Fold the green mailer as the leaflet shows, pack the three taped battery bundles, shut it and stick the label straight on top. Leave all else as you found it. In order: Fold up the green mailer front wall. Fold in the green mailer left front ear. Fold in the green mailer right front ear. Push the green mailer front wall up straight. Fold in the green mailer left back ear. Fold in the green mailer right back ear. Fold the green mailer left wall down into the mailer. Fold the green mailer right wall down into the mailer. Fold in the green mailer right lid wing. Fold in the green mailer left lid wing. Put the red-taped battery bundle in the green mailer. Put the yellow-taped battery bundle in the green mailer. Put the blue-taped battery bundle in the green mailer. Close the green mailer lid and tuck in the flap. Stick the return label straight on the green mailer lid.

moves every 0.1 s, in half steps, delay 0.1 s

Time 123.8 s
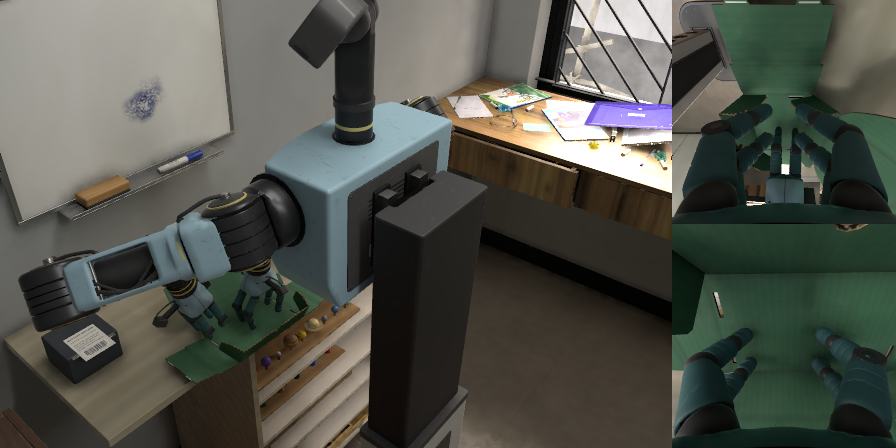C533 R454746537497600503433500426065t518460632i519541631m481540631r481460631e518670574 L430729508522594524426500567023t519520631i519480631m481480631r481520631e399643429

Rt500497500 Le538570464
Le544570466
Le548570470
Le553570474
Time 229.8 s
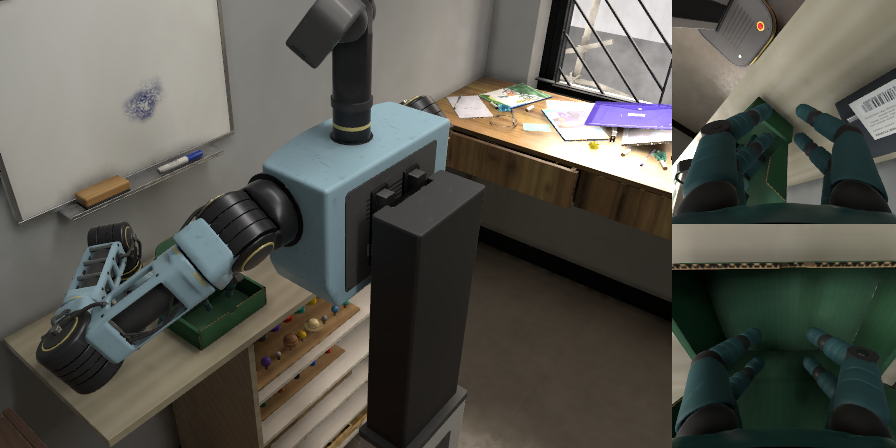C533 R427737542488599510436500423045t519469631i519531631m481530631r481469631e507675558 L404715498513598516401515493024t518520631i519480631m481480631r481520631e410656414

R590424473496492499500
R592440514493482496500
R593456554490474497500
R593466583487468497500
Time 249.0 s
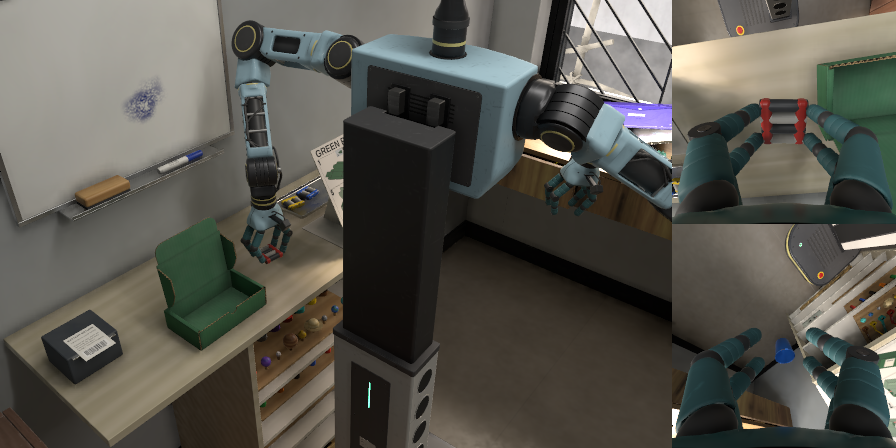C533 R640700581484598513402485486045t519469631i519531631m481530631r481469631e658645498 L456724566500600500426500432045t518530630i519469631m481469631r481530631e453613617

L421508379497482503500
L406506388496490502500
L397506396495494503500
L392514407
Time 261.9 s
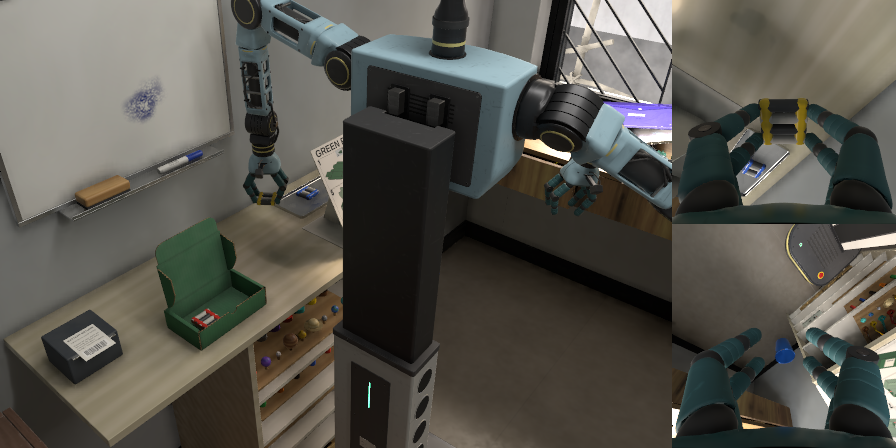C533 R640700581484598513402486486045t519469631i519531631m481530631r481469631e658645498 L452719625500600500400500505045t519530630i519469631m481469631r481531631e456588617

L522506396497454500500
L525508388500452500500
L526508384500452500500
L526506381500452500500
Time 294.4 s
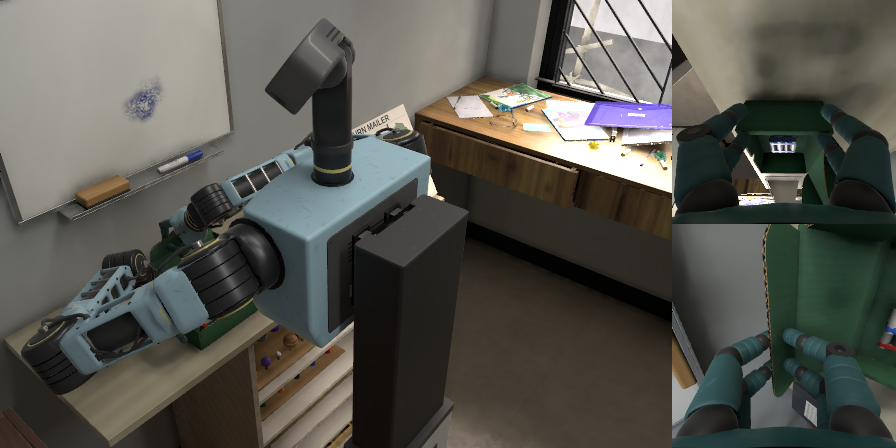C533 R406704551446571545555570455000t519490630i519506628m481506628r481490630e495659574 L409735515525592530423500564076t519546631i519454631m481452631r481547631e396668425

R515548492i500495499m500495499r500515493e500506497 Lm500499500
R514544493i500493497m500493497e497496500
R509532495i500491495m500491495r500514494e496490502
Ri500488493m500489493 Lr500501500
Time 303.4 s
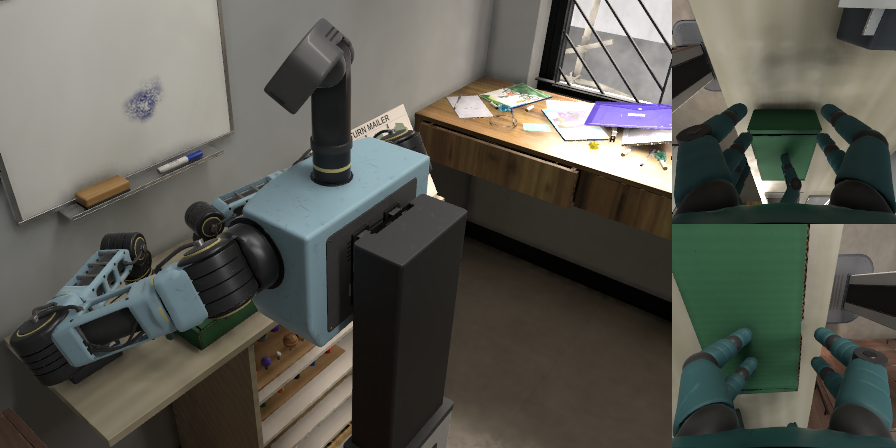C533 R433732529506600495576492436064t519459631i519539631m481540631r481461631e495668570 L404726509513598516424499564076t519546631i519454631m481455631r481546631e394663424

R503494500
R503476500500500500500
R503456500502500504500
R503440500503500505500i500501500m500502500r500498500
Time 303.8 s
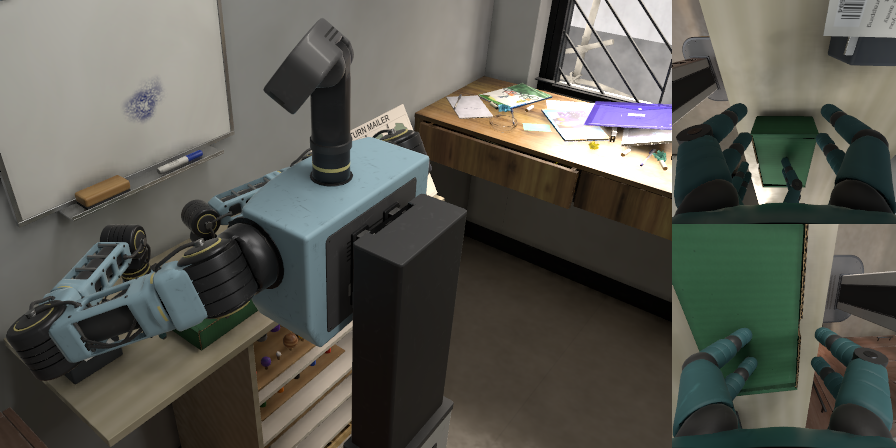C533 R432731529509599493576489436065t519459631i519540631m481540631r481460631e494668569 L402724507509599511424500565076t519546631i519454631m481454631r481546631e393661425

R504448498
R504466498
hold
Lr500501500
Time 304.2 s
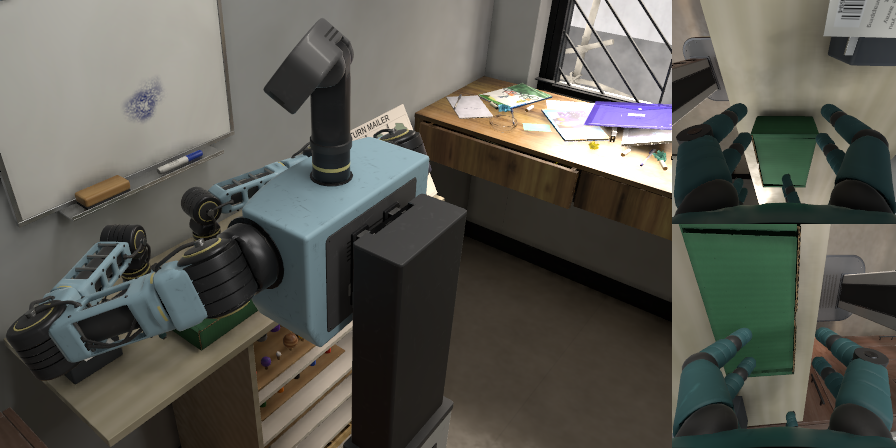C533 R433723529506600494576491436065t519459631i519541631m481541631r481459631e495665571 L402724507509599511424500565076t519546631i519454631m481454631r481546631e393661425

hold
hold
R514494533494500501500t500506500i500494500m500493500r500507500 L508498499512506495500t500494500i500506500m500505500r500494500
R525490567490500499500t500512500i500487500m500487500r500513500 L513496497526512488500t500488500i500512500m500511500r500488500
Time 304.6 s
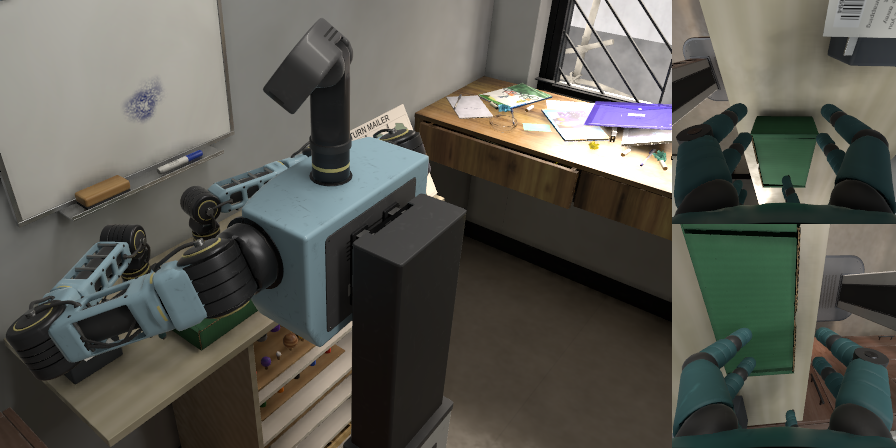C533 R433723529507600494576491436065t519459631i519541631m481541631r481459631e494664571 L402724507509599511424500565076t519546631i519454631m481454631r481546631e393661425

R534486596486502498500t500512500 L518494497535516483500t500488500i500512500m500511500
R538484605483502499500t500512500i500488500m500488500r500512500 L518492497540518484500t500488500i500512500m500511500r500488500
R538484607483502499500t500512500i500488500m500488500r500512500 L517492498543518483500t500488500i500512500m500512500r500488500e512494439
R538484607483500499500t500512500i500488500m500488500r500512500 L515492497543518483500t500488500i500512500m500512500r500488500e512492442
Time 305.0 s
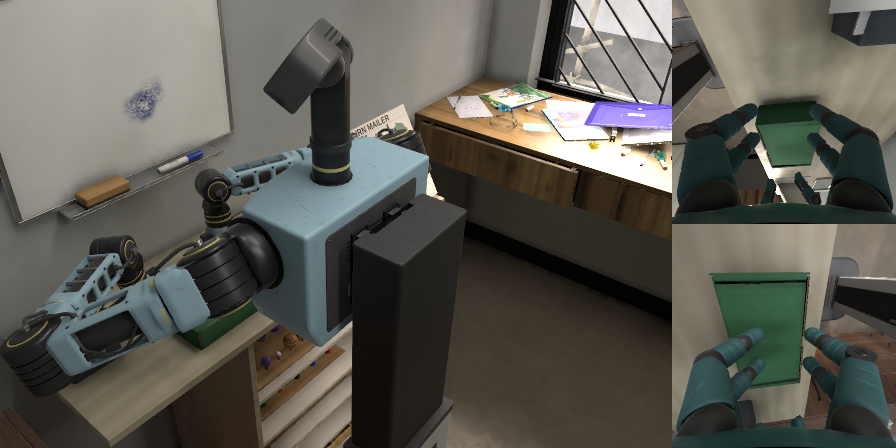C533 R437721544507599486576485436038t519473631i519528631m481528631r481472631e504663578 L405723507519594528430493571050t519532631i519466631m481465631r481534631e394661417

R537484606483500499500t500510500i500489500m500488500r500512500 L514492496544516485500t500488500i500512500m500512500r500488500
R537484606484500497500t500505499i500492498m500492498r500508498 L512492495544514487500t500495500i500510500m500511500r500492500
R537484606484500497500t500503500i500496500m500497500r500503500 L511490496546512489500t500495500i500505500m500506500r500494500
R536484600486500498500t500506498i500491497m500491497r500509497 L509490495547510490500t500498499m500502499r500498499
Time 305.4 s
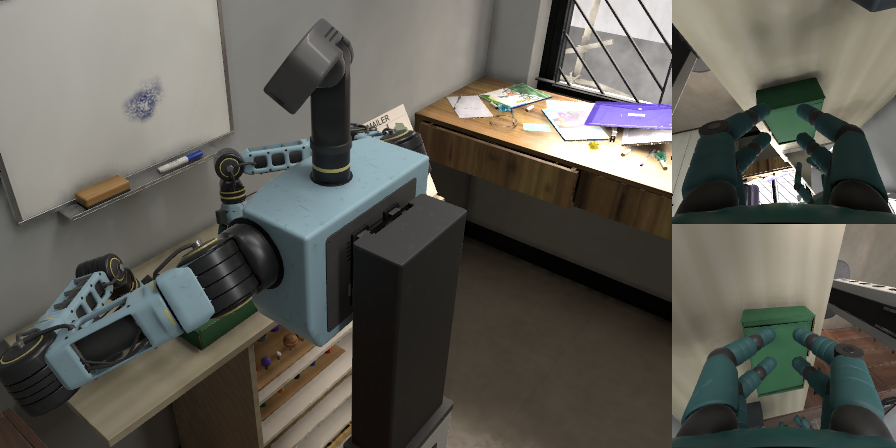C533 R443718561508597476576479438016t519484631i519516630m481516630r481484630e514660583 L407721507530583547436481574025t519521631i519479631m481478632r481522631e396660407

R526488571490500499500t500513495i500481492m500482492r500519492 L507488495548506493500t500494499i500507498m500507498r500492498
R516492540494500501500t500502499i500497499m500497499r500503499 L502488494548502496500t500499500i500501500m500502500r500499500
Rt500505498i500492497m500492497r500508497 L498488493548496501500t500497499i500506498m500507498r500494498
Rt500493503i500509504m500508504r500491504 L495488491547492506500t500502501i500499501m500499501r500501501
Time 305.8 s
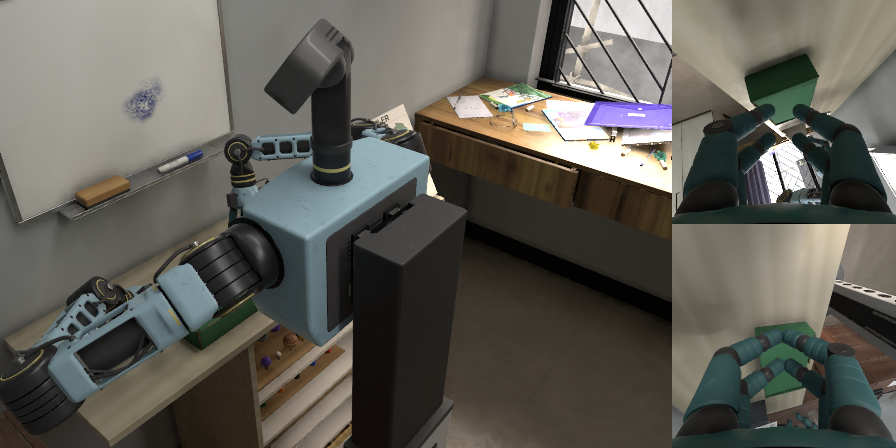C533 R447716572508595470575475440000t519491628i519506627m481508627r481493627e519658585 L408719507535566566437464569018t519517631i519483630m481483631r481517630e400660399

Ri500508504 L491486489545486509500
L488486490542482512500
R501500498 L485488487540478515500
L482492485534474518500
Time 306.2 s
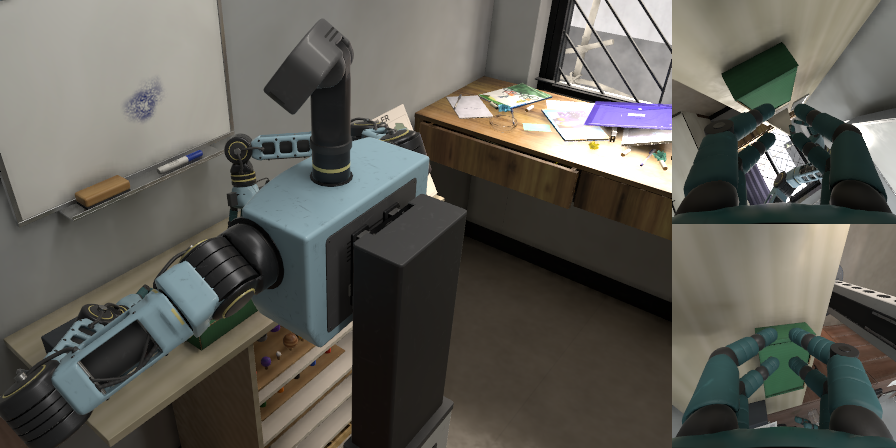C533 R447716572508595470575474440011t519485631i519513631m481514631r481486631e519658585 L406716506527549583435446553020t519518631i519482631m481482631r481518631e404659392

L479494482528470523500
L474496478522466526500
L474498475515464528500
L472502471508462528500
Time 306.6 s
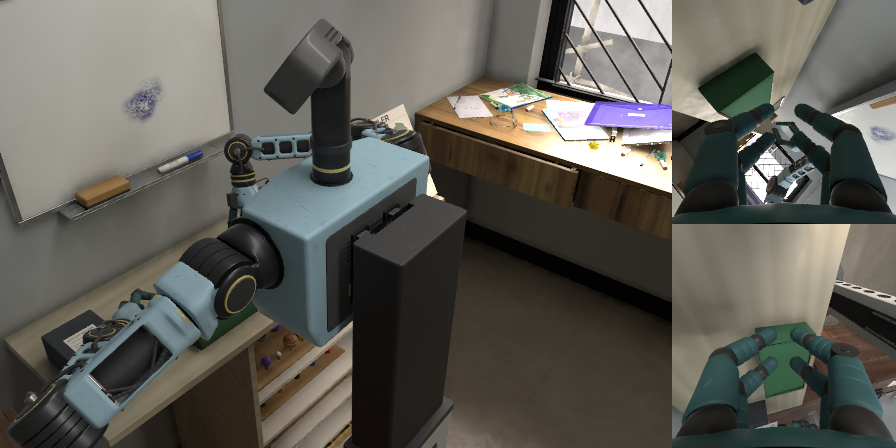C533 R447716572508595470575474439013t519485631i519514631m481514631r481485631e519658585 L402715503507537593436431532020t519518631i519482631m481482631r481518631e411661385

L473504467501462530500
L473504464496462530500
L474506463487464531500
L474506463483466530500
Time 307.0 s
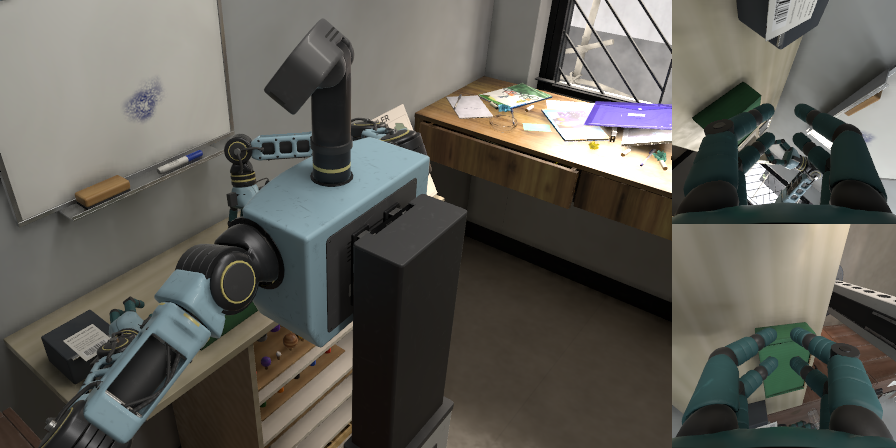C533 R447716572508595470575475439013t519485631i519514631m481514631r481485631e519658585 L396716498481536591443420520020t519518631i519482631m481482631r481518631e419665379

L477508462477468528500
L478508461475470526500
L481508461473470527500
L481510461471470525500
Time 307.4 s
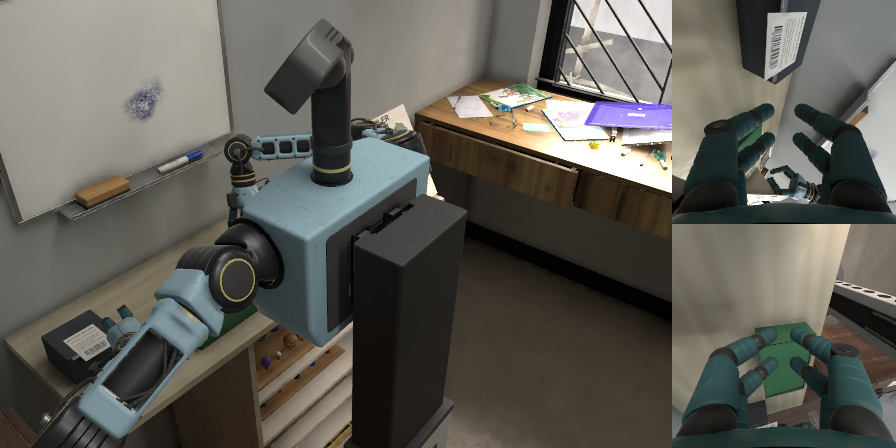C533 R447717572508595470575474439013t519485631i519514631m481514631r481485631e519658585 L391718491460542581452415521020t519518631i519482631m481482631r481518631e419661378

L481512461470472524500
L477520465468474523500
L470542480472478518500
L464560499477482515500
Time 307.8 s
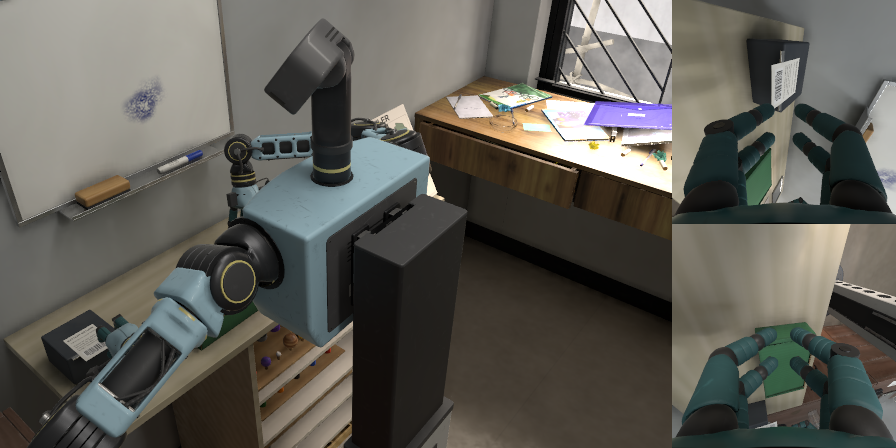C533 R447716572508595470575475439013t519485631i519514631m481514631r481485631e519658585 L387721485442548566460413529020t519518631i519482631m481482631r481518631e418662379

L474554507
L486532507
L497510503499498502500
hold
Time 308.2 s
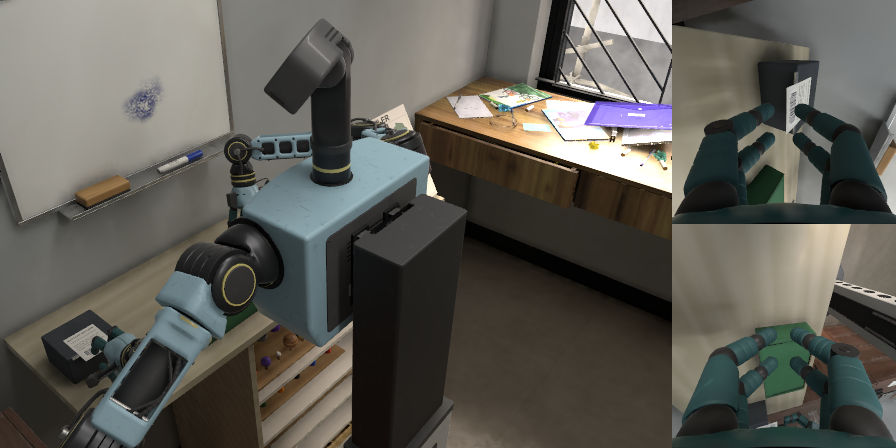C533 R447717572508595470575475439013t519485631i519514631m481514631r481485631e519658585 L382729485436550558463414534020t519518631i519482631m481482631r481518631e421672382

hold
hold
L488508511
L476516522
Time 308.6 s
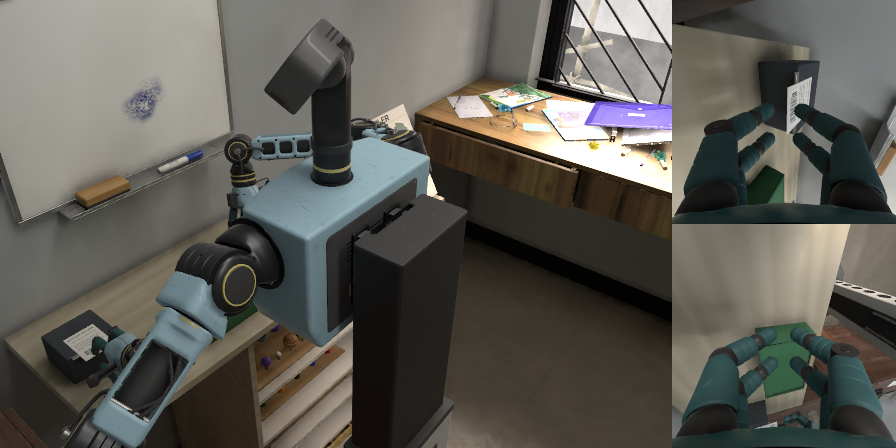C533 R447716572508595470575475439013t519485631i519514631m481514631r481485631e519658585 L382729485436550558463413533020t519518631i519482631m481482631r481518631e422672383

L465516533
L463510535
L473504527
hold
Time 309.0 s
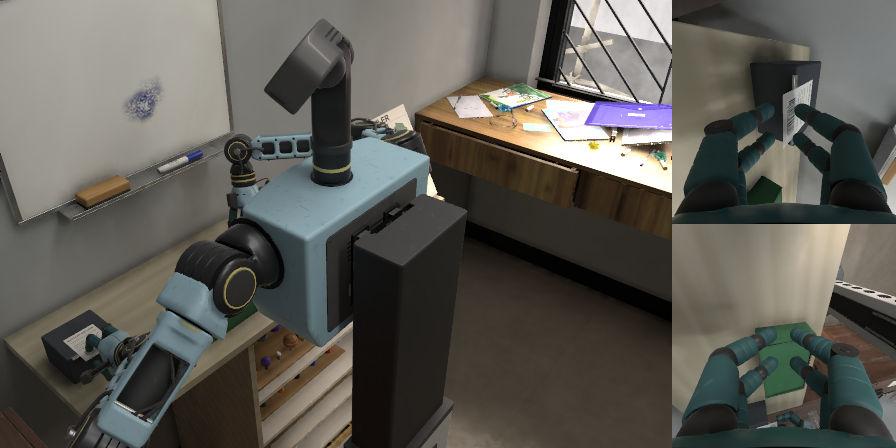C533 R447717572508595470575475439013t519485631i519514631m481514631r481485631e519658585 L377731490436550558462413533020t519518631i519482631m481482631r481518631e421677387

hold
hold
L501498498
hold
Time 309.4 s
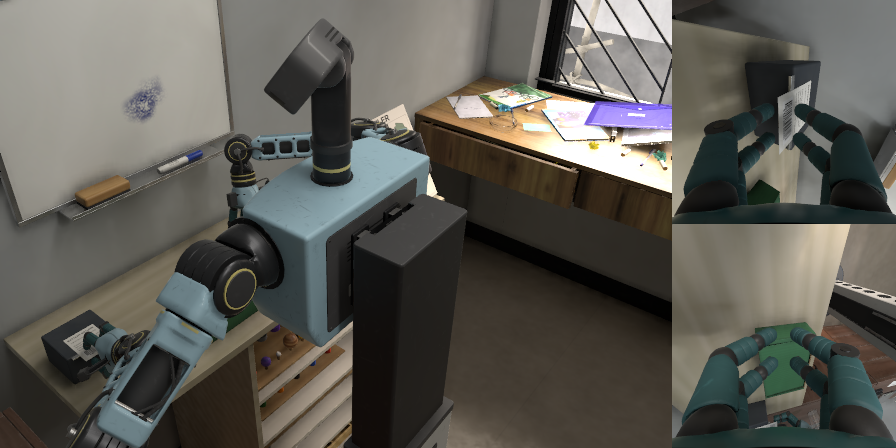C533 R447716572508595470575475439013t519485631i519514631m481514631r481485631e519658585 L376731492436550558463413533020t519518631i519482631m481482631r481518631e421678388

hold
hold
L500498497
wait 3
Lt500494500i500506500m500506500r500495500
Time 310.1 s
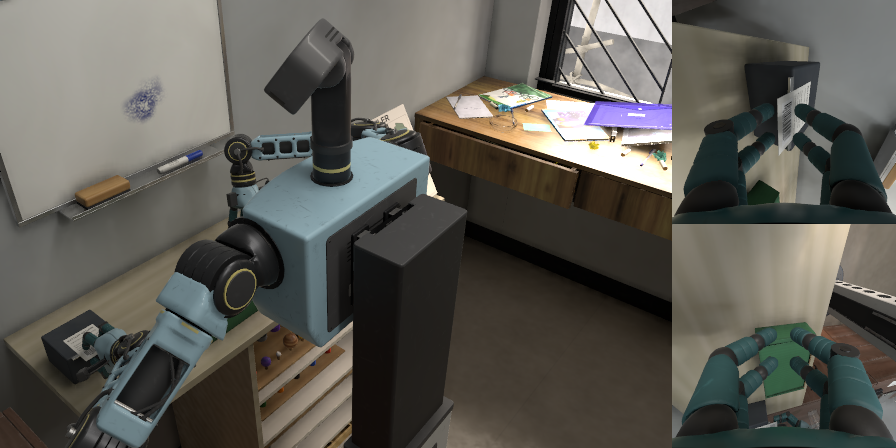C533 R447716572508595470575475439013t519485631i519514631m481514631r481485631e519658585 L375731491436550558463413533020t519518631i519482631m481482631r481518631e420678388

hold
Lt500494500r500495500
Lt500494500i500506500m500506500r500494500
Lt500494500i500506500m500506500r500495500
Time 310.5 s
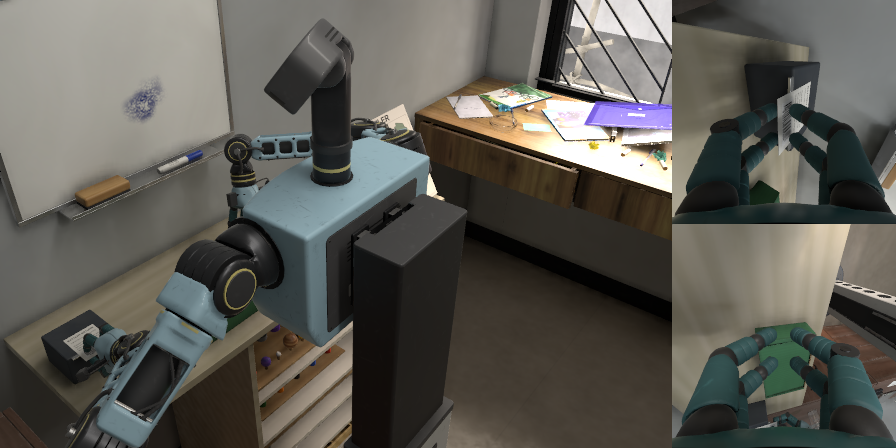C533 R447716572508595470575475439013t519485631i519514631m481514631r481485631e519658585 L375731491436550558463413533009t519512632i519487631m481487631r481514631e420678388

Lt500494500i500506500m500506500r500495500
Li500506500m500506500r500494500
Lt500499499i500501499
Lt500493496i500508496m500508496r500492496
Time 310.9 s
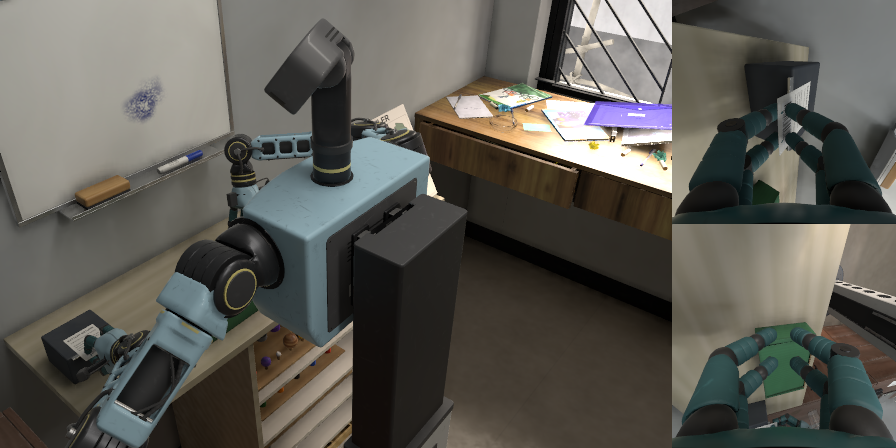C533 R447716572508595470575475439013t519485631i519514631m481514631r481485631e519658585 L375731491436550558463413533000t519509632i519492632m481492632r481509632e420678388

Lt500484491i500520488m500520488r500480488
Lt500477487i500531480m500530479r500470480
Lt500477486i500531478m500531477r500469478
Lt500478487i500530480m500530479
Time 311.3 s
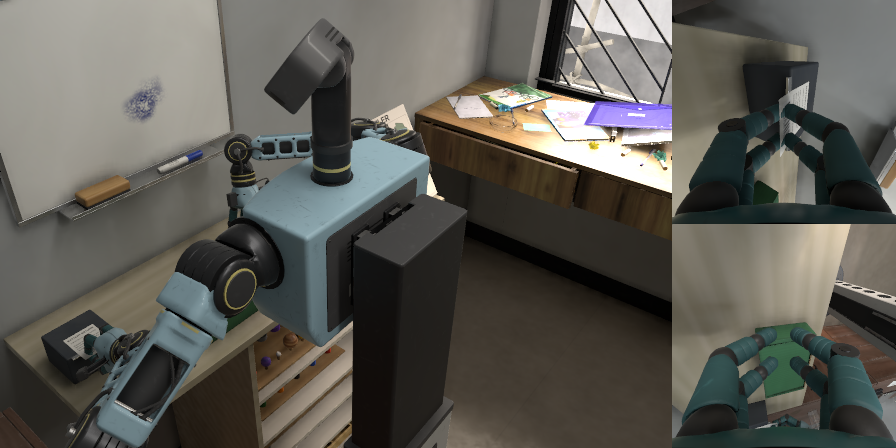C533 R447717572508595470575475439013t519485631i519514631m481514631r481485631e519658585 L375731492435550558463413533000t519506630i519495630m481495630r481507630e420678388

L505498497i500529480m500529479r500470479
L505486497
L507470495
L509452492
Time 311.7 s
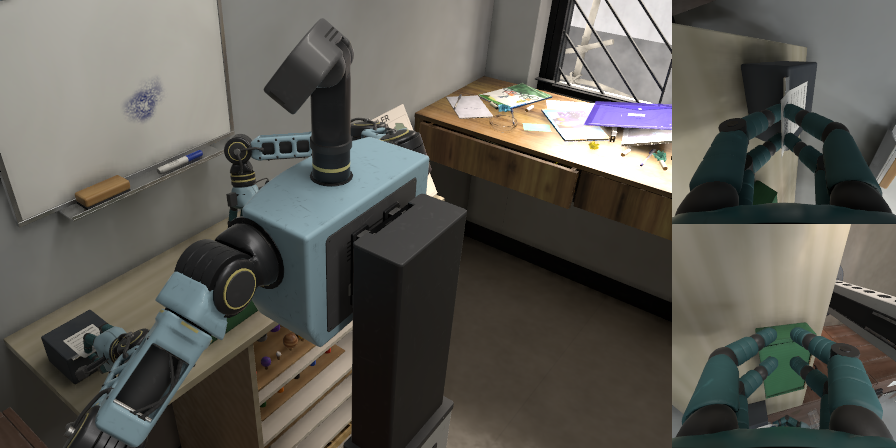C533 R447717573508595470575474439013t519485631i519514631m481514631r481485631e519658585 L375730492435550558463413533000t519506630i519496630m481496630r481506630e420677388

L519434493
L530418499
L548422517
L572444542
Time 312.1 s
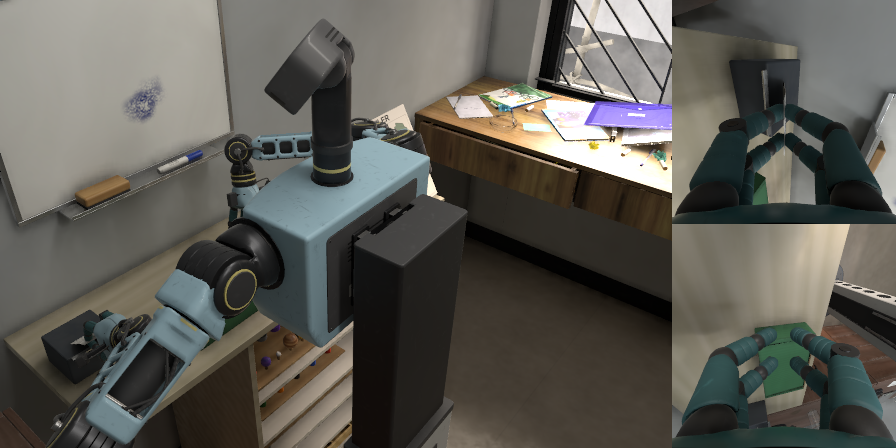C533 R447716572508595470575475439013t519485631i519514631m481514631r481485631e519658585 L378719491436550558463413533000t519506630i519496630m481496630r481506630e418672386

L592470561498498499500
L603486573e546602570
L609492578
L610496581
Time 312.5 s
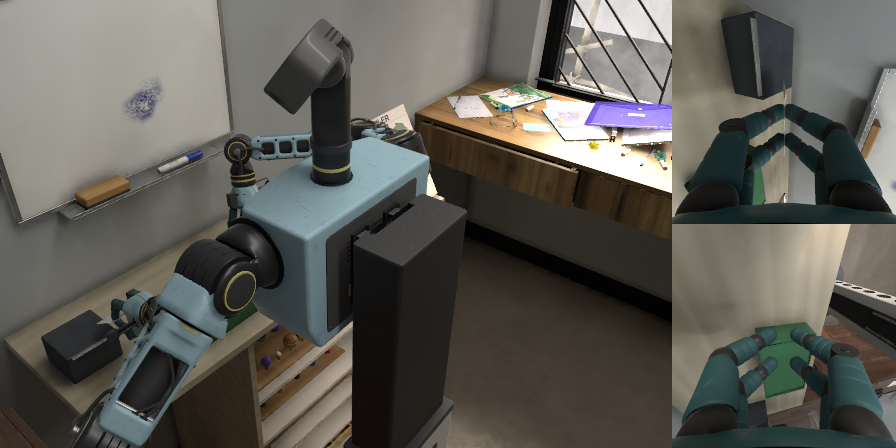C533 R447716572508595470575475439013t519485631i519514631m481514631r481485631e519658585 L392714500435551557462414534000t519506630i519496630m481496630r481506630e420680391

L608496580498500499500
L608496580
L609496578
L609498578500500497500
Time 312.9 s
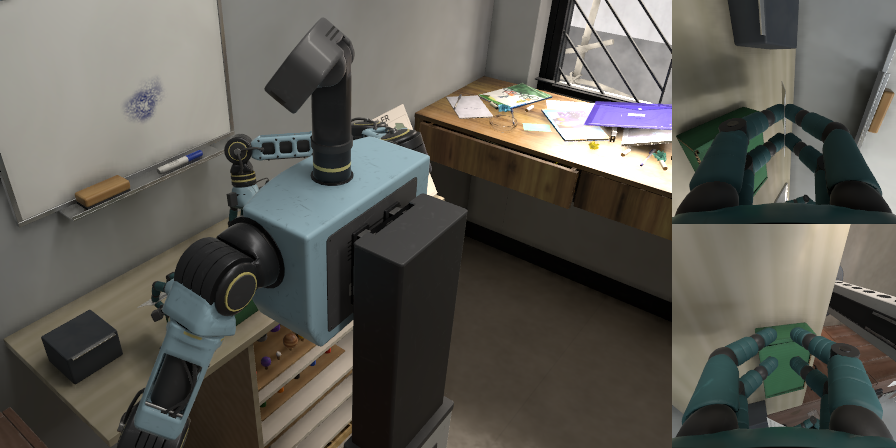C533 R447717572508595470575475439013t519485631i519514631m481514631r481485631e519658585 L410714514435552556461414534000t519506630i519496630m481496630r481506630e430695407

L608498577
L606498578
L590516573498500499500
L563546565
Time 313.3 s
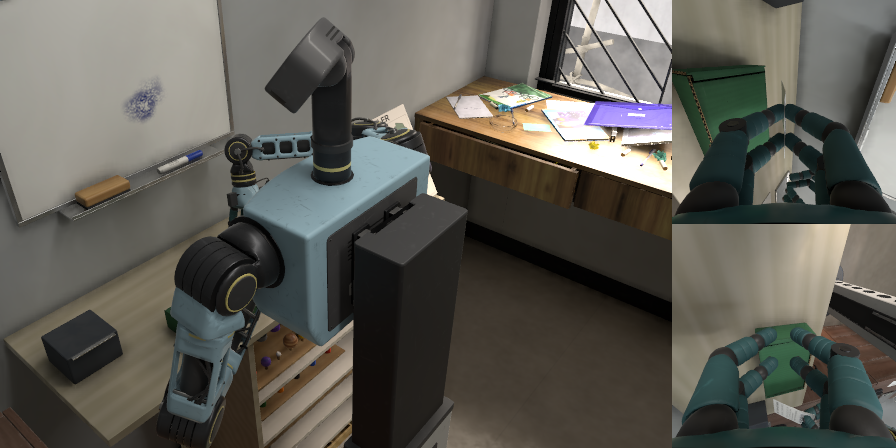C533 R447717573508595470575475439013t519485631i519514631m481514631r481485631e519658585 L427714527435553555460415534000t519506630i519496630m481496630r481506630e440703423

L534560547
L515546526
hold
hold
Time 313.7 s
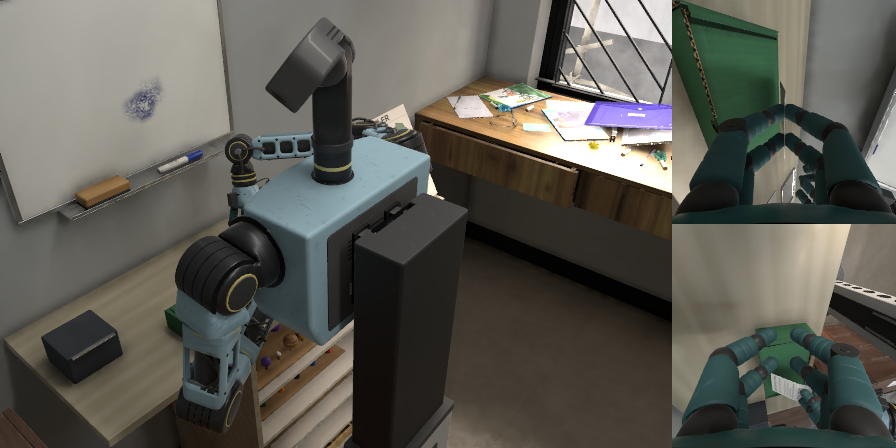C533 R447717573508595470575475439013t519485631i519514631m481514631r481485631e519658585 L433721535435553555460415535000t519506630i519496630m481496630r481506630e446704432

L500502497501500498500
hold
hold
R471502466501500490500 L498510499t500479488i500528481m500528481r500469478
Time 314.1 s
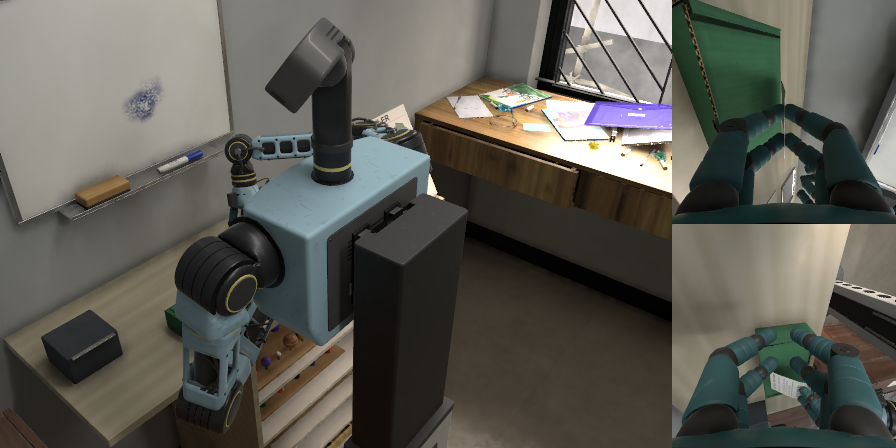C533 R447717573508595470575475439013t519485631i519514631m481514631r481485631e519658585 L433722535435553555460415534000t519506630i519496630m481496630r481506630e446704432

R441504433501498483500 L498522499
R416506404501496477500 L499530494
R408506395502496476500 L502532491
R408506392504496477500 L507532488
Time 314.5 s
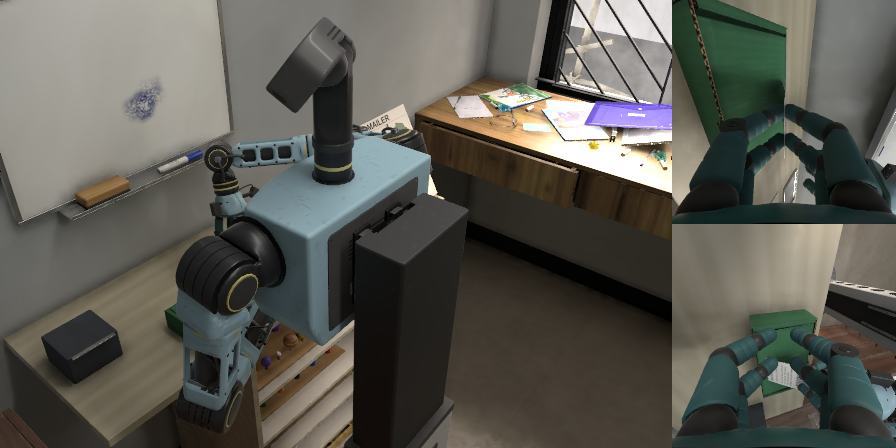C533 R438717563518594470573467441013t519485631i519514631m481514631r481485631e508659581 L433725535435553555460415534000t519506630i519496630m481496630r481506630e446704432

R415512395504496477500 L512530489
R439538408504496483500 L511522491
R466564425503498487500 L507510495
R487566453
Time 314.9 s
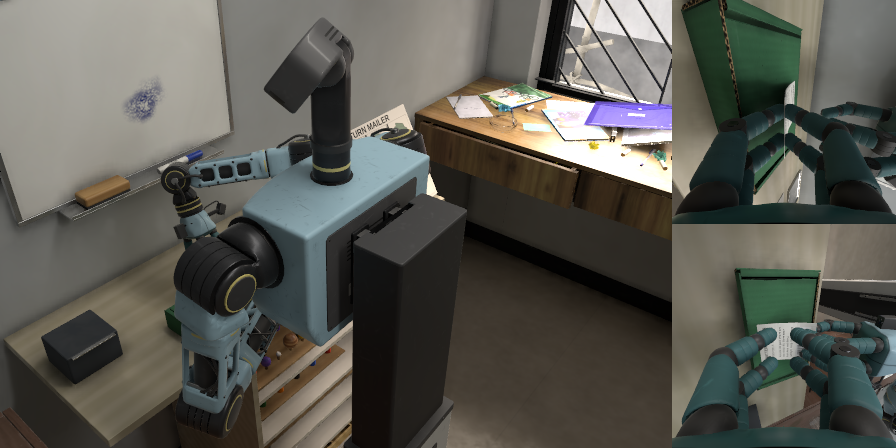C533 R425721547531591472570459442013t519485631i519514631m481514631r481485631e486659567 L434730533435553555459415534000t519506630i519496630m481496630r481506630e446704431

R499552476
R503534490
R504528495
R505524497
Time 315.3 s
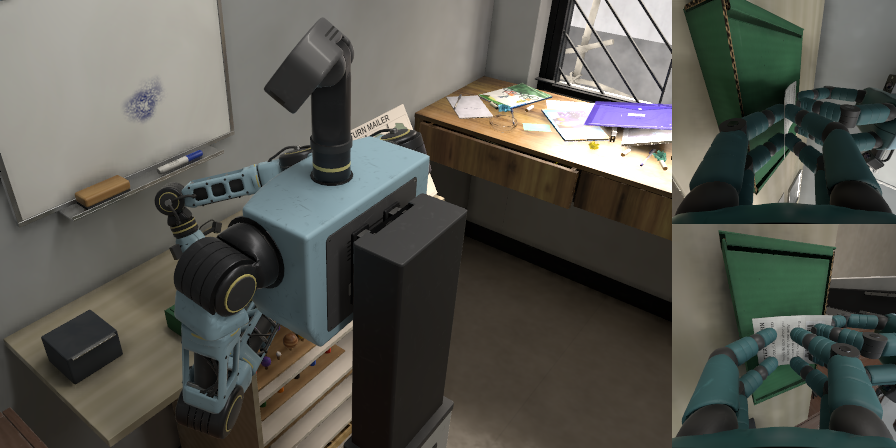C533 R425730542532591473569458441013t519485631i519514631m481514631r481485631e482663560 L435730533436553555459415534000t519506630i519496630m481496630r481506630e446704431

R505522497
hold
R505510497
hold
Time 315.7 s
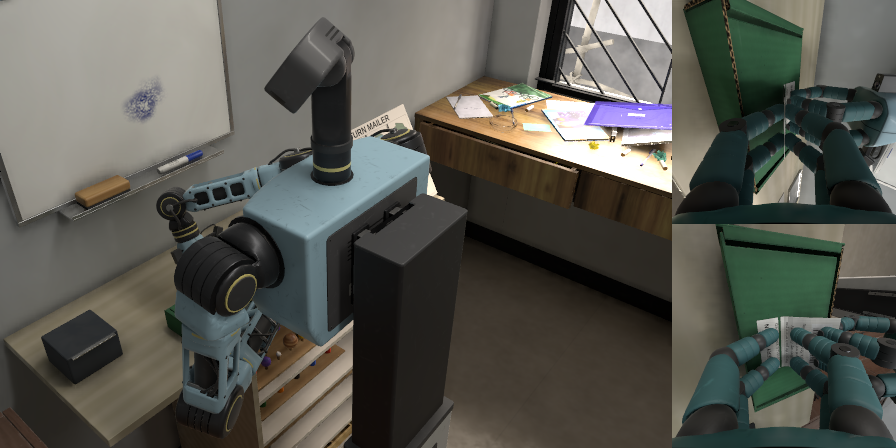C533 R425732542532591473569458441011t519487630i519514631m481514631r481487630e482664559 L435730533436553555459415534000t519506630i519496630m481496630r481506630e446704431

R504508498t500497502r500497502
Rt500496502r500496502
Rt500495503
Rt500494503r500494503
Rr500493503 Lt500489495i500515492m500515492r500483491
Rt500493503 Lt500499500i500501500m500501500r500501500
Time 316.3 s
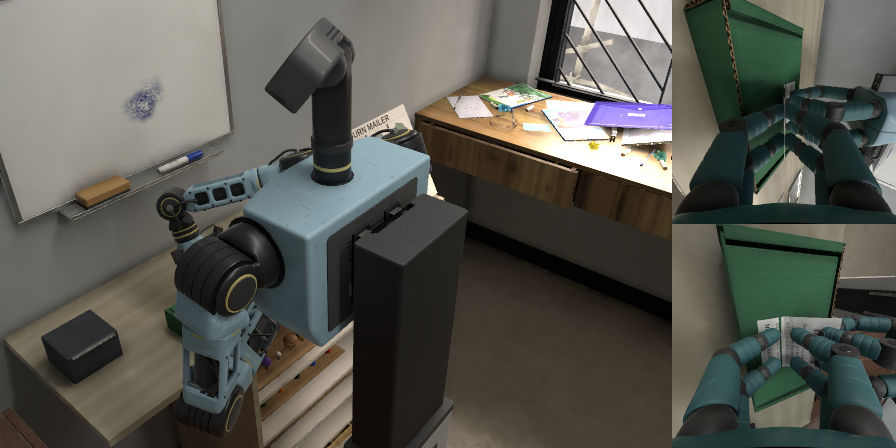C533 R425732542532591473569458441009t519489630i519514631m481514631r481489630e482664559 L435730533435553555459415534000t519506630i519496630m481496630r481506630e446704431

Rt500492503r500492503 Lt500502500i500498500m500498500r500502500
Rt500492503r500492503 Lt500504500i500496500m500496500r500504500
Rt500491503r500491503 Lt500507500i500492500m500491500r500506500
Lt500508500i500491500m500489500r500506500
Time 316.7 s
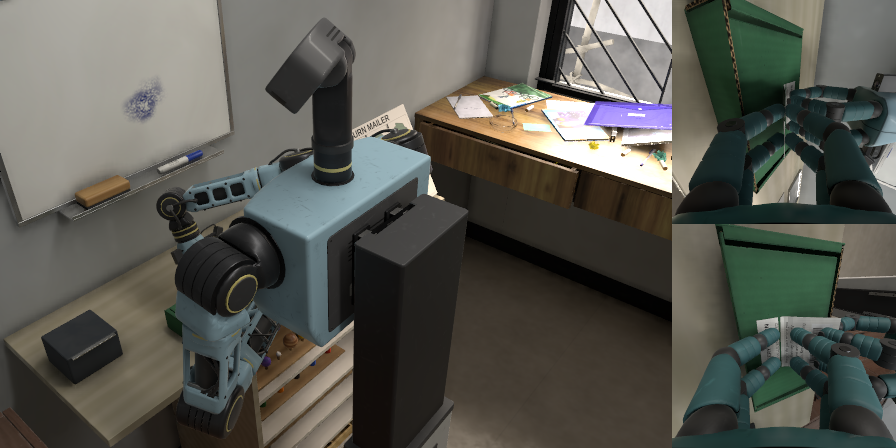C533 R425732542532591473570458441010t519488631i519514631m481514631r481488631e482664559 L435730533435553555459415534000t519509631i519493630m481494630r481509631e446704431

Rt500490503r500490503 Lt500505500m500489500
Li500497501m500491501
Rt500489503r500489503
hold
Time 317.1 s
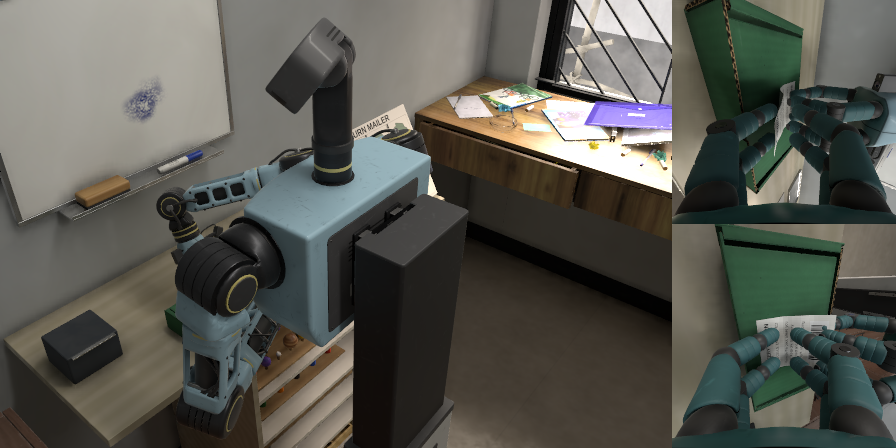C533 R425732542532591473569458441010t519488631i519514631m481514631r481488631e482664559 L435730533435553555459415534014t519515631i519485630m481483630r481514631e446704431

Rr500489503 Lm500499501
Rt500489503r500488503 Lm500500501
Lm500501501
Rt499488503 Lm500502500
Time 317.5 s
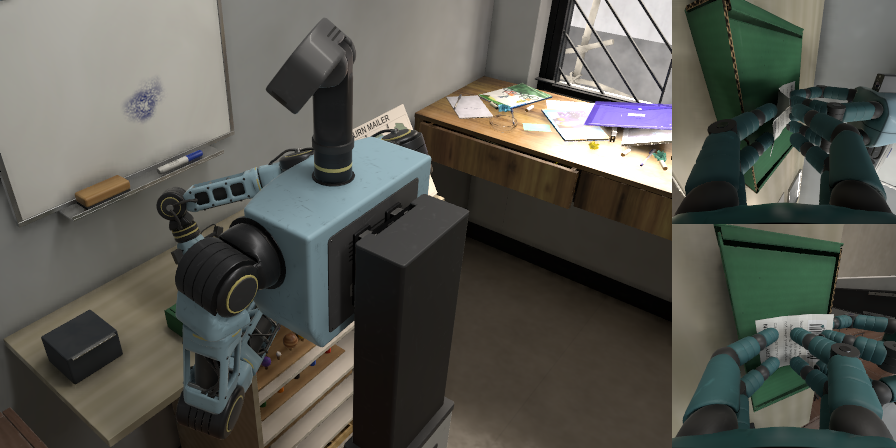C533 R425732542532591473569458441011t519487631i519514631m481514631r481487631e482664559 L435730533435553555459415534014t519515631i519485631m481481631r481515631e446704431

Rr500488503 Lm500503500
hold
Rr500487503 Lm500503500
Rt500488503
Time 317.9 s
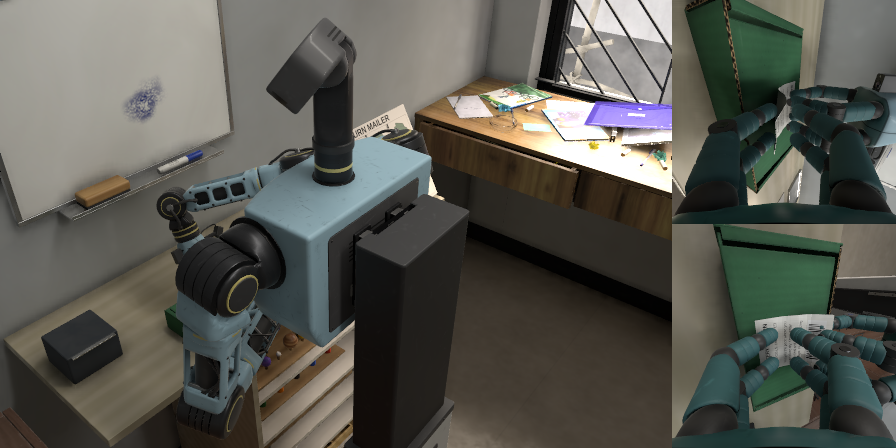C533 R425732542532591473569458441012t519486631i519514631m481514631r481486631e481664559 L435730533435553555459415534014t519515631i519485631m481483631r481515631e446704431

hold
Lm500501500
Rt499488503 L499500502
L497502503
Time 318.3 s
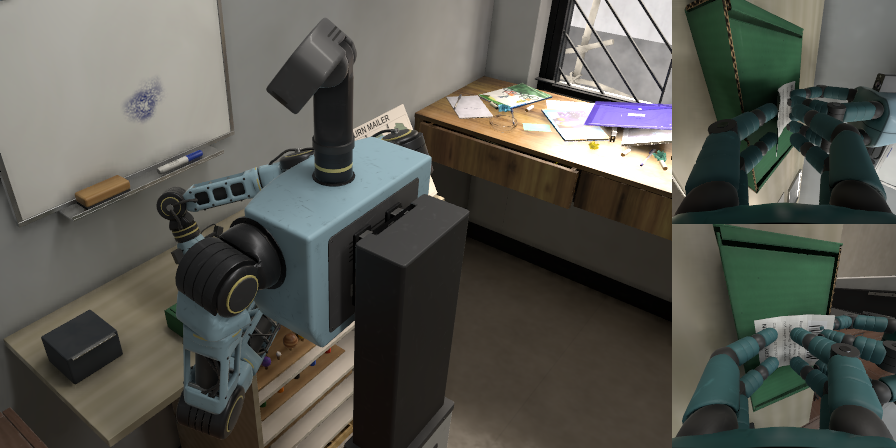C533 R425732542532591473569458441012t519486631i519514631m481514631r481486631e481664559 L435730533435553555460415534014t519515631i519485631m481485631r481515631e446704431

Rt499487503r500487503
Lm500500499
hold
hold
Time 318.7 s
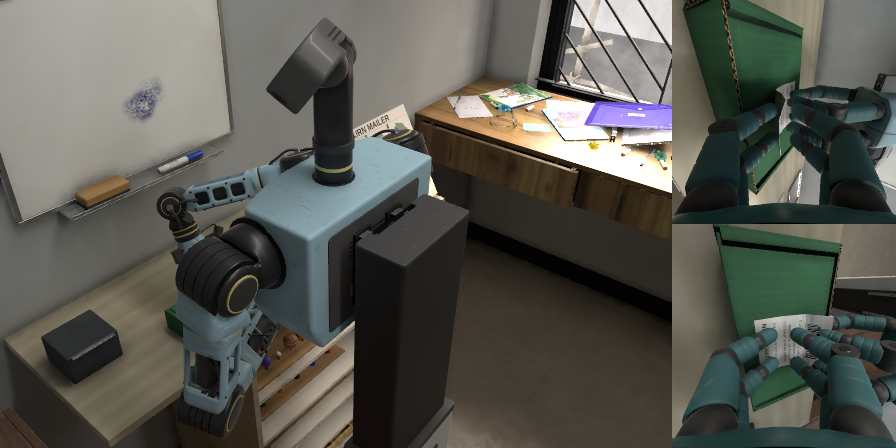C533 R425732542532591473569458441012t519486631i519514631m481514631r481486631e481664559 L435730534435553555460415534014t519515631i519485631m481486631r481515631e446704431

Rr500487503
hold
hold
L508498494m500499501
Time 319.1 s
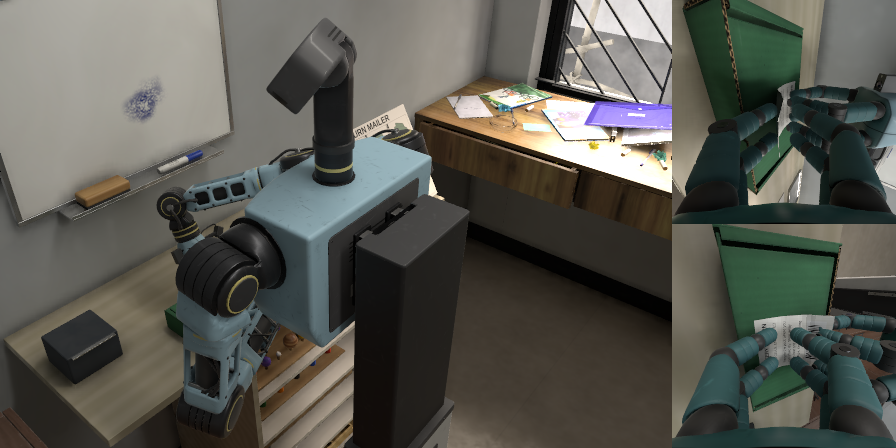C533 R425732542532591473569458441012t519486631i519514631m481514631r481486631e482664559 L435730534435553555460415534014t519515631i519485631m481486630r481515631e446704431

L514498486
Rr500486503 L521496481
L528496479
L532494477m500501499
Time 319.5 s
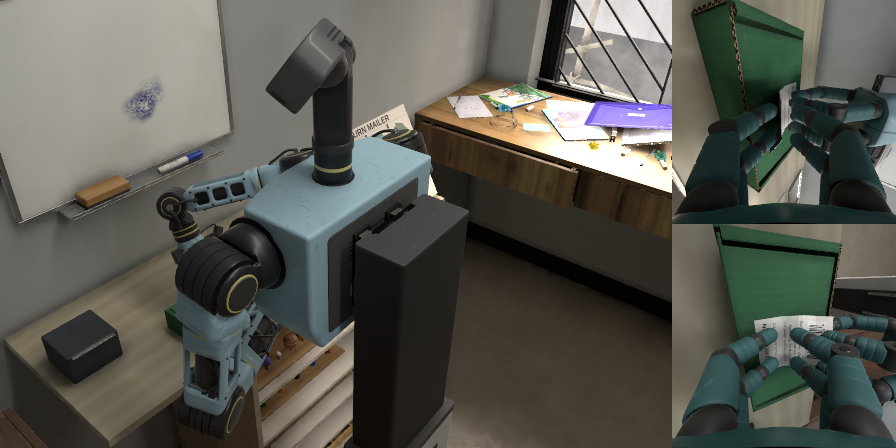C533 R425732542532591473569458441012t519486631i519514631m481514631r481486631e482664559 L435730532435553555460415534014t519515631i519485631m481484632r481515631e447704430

Rt500486503 L537490471
Rt500486503 L526472456495502493500
Rt500487503 L515454442487500487500
Rt500488503 L491450430480500478500
